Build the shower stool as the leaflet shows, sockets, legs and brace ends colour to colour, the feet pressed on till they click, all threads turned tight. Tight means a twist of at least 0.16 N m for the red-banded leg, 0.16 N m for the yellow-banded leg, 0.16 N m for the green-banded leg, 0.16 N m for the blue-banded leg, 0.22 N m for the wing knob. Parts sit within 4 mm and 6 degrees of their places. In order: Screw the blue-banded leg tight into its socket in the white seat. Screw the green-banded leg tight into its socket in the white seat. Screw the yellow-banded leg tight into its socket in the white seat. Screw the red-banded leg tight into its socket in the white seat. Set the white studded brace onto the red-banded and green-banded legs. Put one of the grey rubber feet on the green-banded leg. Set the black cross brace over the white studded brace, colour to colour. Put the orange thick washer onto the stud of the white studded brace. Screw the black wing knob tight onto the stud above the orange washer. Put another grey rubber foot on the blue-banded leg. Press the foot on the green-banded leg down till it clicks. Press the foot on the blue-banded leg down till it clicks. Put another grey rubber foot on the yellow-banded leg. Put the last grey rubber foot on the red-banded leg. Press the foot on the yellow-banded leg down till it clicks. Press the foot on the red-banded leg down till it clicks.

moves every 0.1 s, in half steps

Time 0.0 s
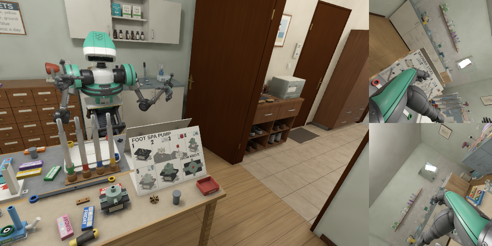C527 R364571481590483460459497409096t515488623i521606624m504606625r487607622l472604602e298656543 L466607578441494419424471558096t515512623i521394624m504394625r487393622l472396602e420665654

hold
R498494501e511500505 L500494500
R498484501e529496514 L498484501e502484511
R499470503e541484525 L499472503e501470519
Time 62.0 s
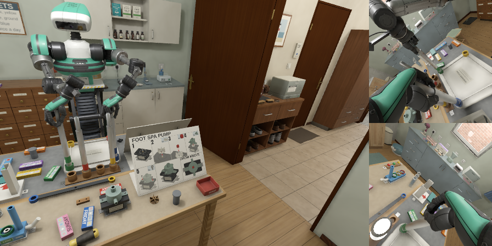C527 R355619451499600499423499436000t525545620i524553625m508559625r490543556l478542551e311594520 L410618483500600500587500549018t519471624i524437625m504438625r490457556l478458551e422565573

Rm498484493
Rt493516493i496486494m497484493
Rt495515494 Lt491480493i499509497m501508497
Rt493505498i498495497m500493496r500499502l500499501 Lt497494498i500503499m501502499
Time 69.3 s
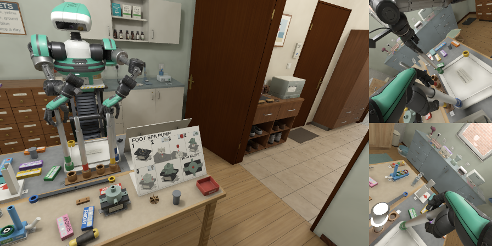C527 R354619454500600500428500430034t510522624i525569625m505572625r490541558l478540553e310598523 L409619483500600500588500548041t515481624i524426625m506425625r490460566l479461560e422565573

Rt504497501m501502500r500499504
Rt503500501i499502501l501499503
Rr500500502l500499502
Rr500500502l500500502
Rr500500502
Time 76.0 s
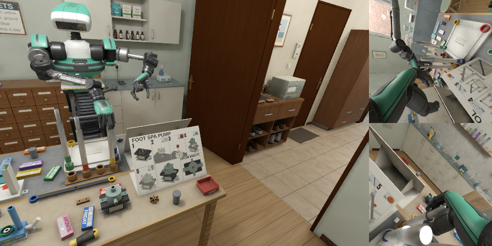C527 R412624463500600500569500428023t515526625i524564626m506564626r490540566l478539559e314567507 L448594505534582454588489545046t515483624i524423625m506422625r490460566l479461560e439557616

Rt501518496i499490498m500496498r500500497l501501498
Rt501521495i499489498m500494497
Ri498489497m500493497r500500497l501501497
R500496500r500500497
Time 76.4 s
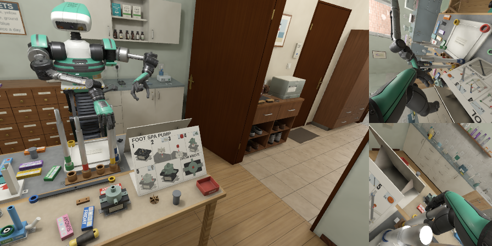C527 R412623463500600500569500428020t515529625i525563626m506565626r490540564l479540557e314567507 L448594505534582454588489545046t515483624i524423625m506422625r490460566l479461560e439557616

R500482500t502519494i497489496m500492496r500500497l500500498
R500462500t503519494r500500497l500500498e494478492
R497442499t503520494r500500497l500500498e491468487
R496430501500498500500i498488496m500491497l500501498
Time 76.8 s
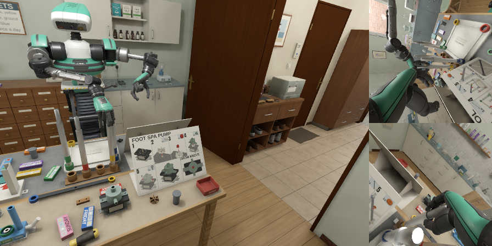C527 R412617463500600500569500428020t515529625i524563626m506564625r491540560l479540554e313564506 L448594505534582454588489545046t515483624i524423625m506422625r490460566l479461560e439557616

R486430505500490500500t503521493i498487496m500491496r499501498l500501498
R476438511500478500500t503524492i498486495m500490496l500501498
R466454514500468500500m500489495r500501498
R460468515500464500500r500501499l500501499
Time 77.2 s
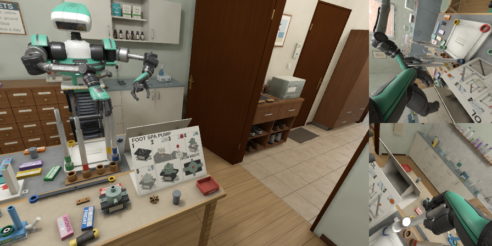C527 R409606465500600500576500435019t515529625i525562626m506564625r490541558l478541552e305560500 L448594505534582454588489545046t515483624i524423625m506422625r490460566l479461560e439557616

R457478515500462500500
R455484516500460500500 L496498498
R454488514501460502500r500501499 L482494481499494506500
R453490512503460501500 L464488461497486514500
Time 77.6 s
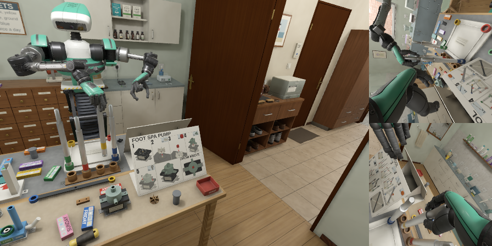C527 R399601468500600499592499462019t515529625i525562626m507564625r490542557l478542551e294561495 L447593504534582454588490547046t515483624i524423625m506422625r490460566l479461560e439557615

R452492511502462499500e451504485 L446484442493480522500e498498468
R449496510500462500500 L435486435490476524500
R448498509500460500500 L429490434486474526500
R448500509501460502500t504524492r499501500 L430492439484474526500
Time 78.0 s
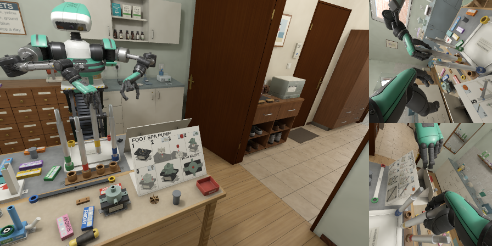C527 R390600470501600499599499485019t515529625i525562626m507564625r490542556l478542551e284563493 L436591493528584454581504558046t515483624i524423625m506422625r490460566l479461560e438558608

R447502507501462502500 L432496442484474526500
R444504506501462502500 L431500440484474526500
R443504505502462499500 L426504437485474527500e491502458
R442508503500460500500 L424504433487474528500
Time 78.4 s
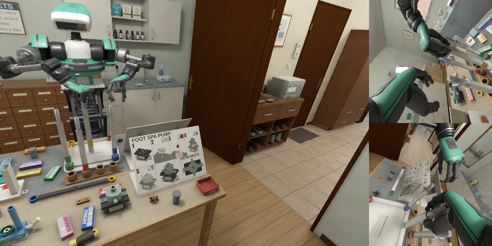C527 R377601472501600500599499516019t515529625i525562626m507564625r489543556l478542551e276565492 L420591479521584449564528572046t515484624i524423625m506422625r490460566l479461560e437559601

R440508500501460502500 L419504429495474528500
R440510500501462502500 L417508428502474528500
R438510498501462502500 L422508427508472526500
R437512499501462502500 L427508431514472524500
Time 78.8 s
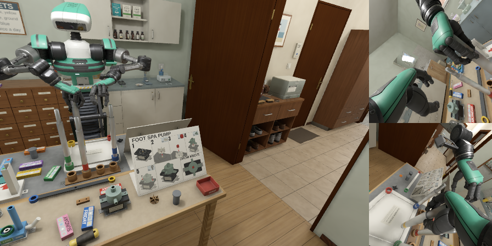C527 R365603472501600500591500542019t515529625i525562626m507564625r489543556l478542551e269568492 L403593464513587453543538582046t515484624i524423625m506422625r490460566l479461560e431561586

R437512499500462500500 L434506438520474523500
R436514498500462500500e474500501 L441508445525476519500
R436514498501460502500 L450506451529478514500
R436514498501460502500 L458506459532480512500
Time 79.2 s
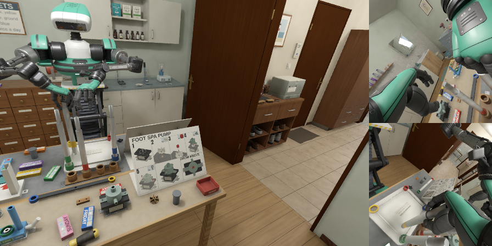C527 R353605471501600500578499563019t515529625i525562626m507564625r489543556l478542551e264568493 L392594454507594467525530592046t515484624i524423625m506422625r490460566l479461560e420561569

R437516499500462500500 L466506467534484511500
R437518499498462501500 L470506474533486509500
R437518499499462503500e481492501 L477504480529488507500
R438518501501460502500e481490501 L483502485523490506500
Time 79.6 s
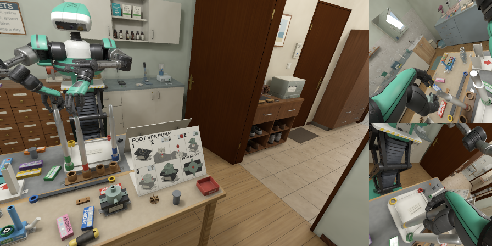C527 R338610471500600500555500584019t515529625i525562626m507564625r489543556l478542551e259569493 L384596447501600494511506599046t515484624i524423625m506422625r490460566l479461560e405557556

R439518503500460500500 L490502492514496503500
R441520506500462500500
R443520509499462503500
R447520511499462503500t504525491m499490496
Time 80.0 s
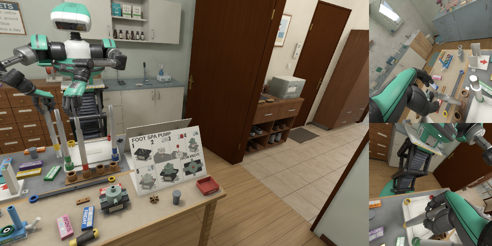C527 R326614472501600500529500596019t515529625i525562626m507564625r489543556l478542551e255569494 L383596447500600500509500600046t515484624i524423625m506422625r490460566l479461560e400555553

R456520510501468502500
R467516508500476500500
R481508503500486500500
R492502503
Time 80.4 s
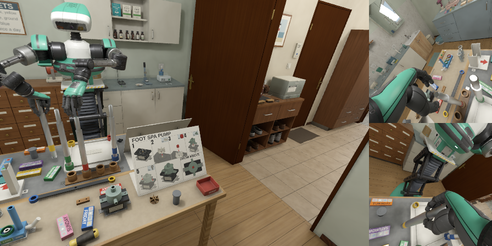C527 R319617474501600500512500599019t516529625i525562626m506564625r489543556l478542551e252569495 L383596447500600500509500600046t515484624i524423625m506422625r490460566l479461560e400555553

hold
R501498502501500502500
hold
hold
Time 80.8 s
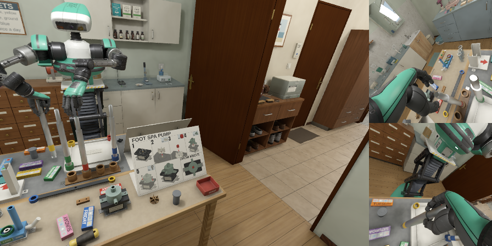C527 R319617474500600501511499599019t516529625i525563626m506564625r489543556l478542551e253570495 L383596447500600500509500600046t515484624i524423625m506422625r490460566l479461560e400555553

L500498500
hold
L501506502
L501520502500498500500
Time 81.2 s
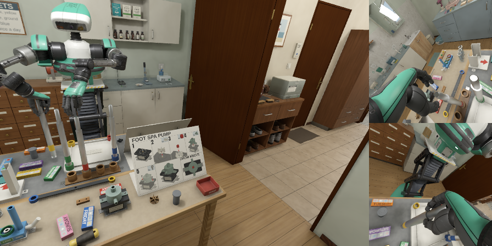C527 R319617474500600501511499599019t516529625i525563626m506564625r489543556l478542551e253569495 L383597447500600500510500600046t515484624i524423625m506422625r490460566l479461560e400555553

L503536501
L503548501e500516500
L501558502e500518500
L501560502
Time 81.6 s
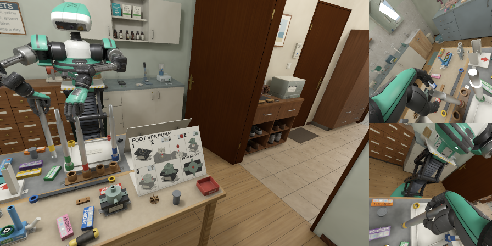C527 R319617474500600501511499599019t516529625i525563626m506564625r489543556l478542551e253569495 L383605447500600500509500600046t515484624i524423625m506422625r490460566l479461560e400559554

L498560501
L498560501
Rt503524492i496485495 L500554500
L500544500
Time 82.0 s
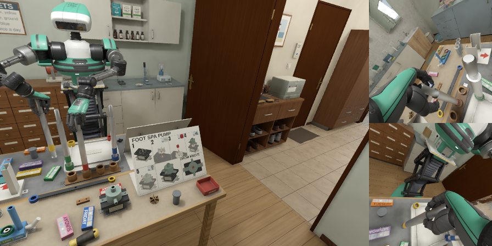C527 R319617474500600501511499599019t516529625i525563626m506564625r489543556l478542551e253569495 L383618447500600500509500600046t515484624i524423625m506422625r490460566l479461560e398565554

L500530500
hold
hold
hold
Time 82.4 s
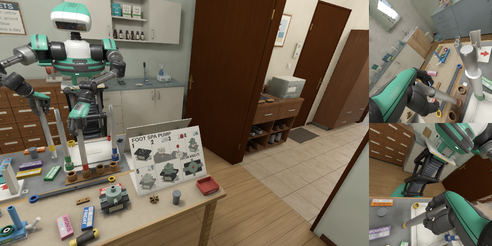C527 R319617474500600501511499599019t516529625i524563626m506564625r489543556l478542551e253569495 L383622447500600500509500600046t515484624i524423625m506422625r490460566l479461560e397566554

hold
hold
Rt502524492
L499498503
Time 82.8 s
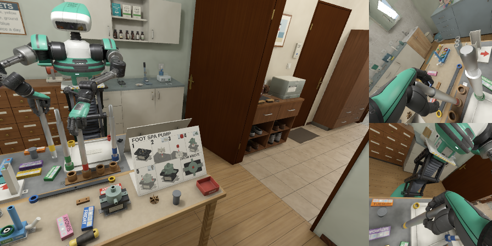C527 R319617474500600501511499599019t516529625i524563626m506564625r489543556l478542551e253569495 L383622447500600500509500600046t515484624i524423625m506422625r490460566l479461560e397566554

hold
hold
hold
Lt500495500i500505500m500505500
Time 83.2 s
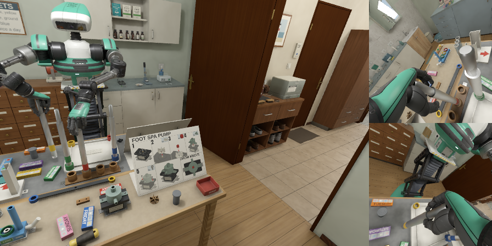C527 R319617474500600501511499599019t516529625i524563626m506564625r489543556l478542551e253569495 L383622447500600500509500600046t515484624i524423625m506422625r490460566l479461560e398566554

L500500500
Lt500495500i500505500m500505500
Lt500496500i500505500m500505500
Rt501524492 Lt500496500i500505500m500505500
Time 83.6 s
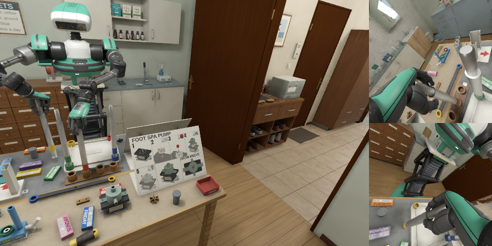C527 R319617474500600501511499599019t516529625i524563626m506564625r489543556l478542551e253569495 L383622447500600500509500600034t515478624i524429625m506429625r490460566l479461560e398566554

Lt500496500i500505500m500505500
Lt500496500i500505500m500505500
Lt500496500i500505500m500505500
Lt500496500i500505500m500505500
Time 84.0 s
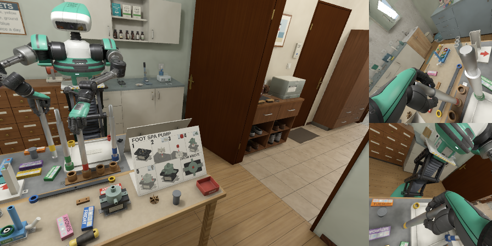C527 R319617474500600501511499599019t515529625i524563626m506564625r489543556l478542551e253569495 L383622447500600500509500600024t515474624i524435625m506435625r490460566l479461560e398566554

Lt500499500i499500500m500501500
Lt500490498i499503499m500503498r500500499l500500499
Lt501482494i498507497m500507496r500500497l501500497
Lt502477492i498511496m500511495
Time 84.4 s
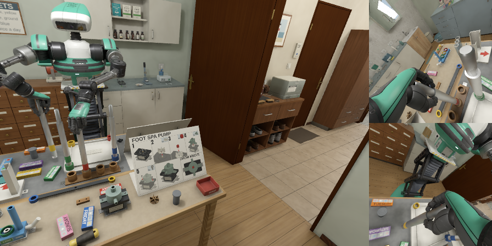C527 R319617474500600501511499599019t514529625i524563626m506564625r489543556l478542551e253569495 L383622447500600500509500600021t515472624i524436625m506436625r490460564l479461558e398566554

Lr500500497l501499497
L500486500i499512497m500511496r500500497
L500466500r500500497l500500498
L500448500r500500497l500500498
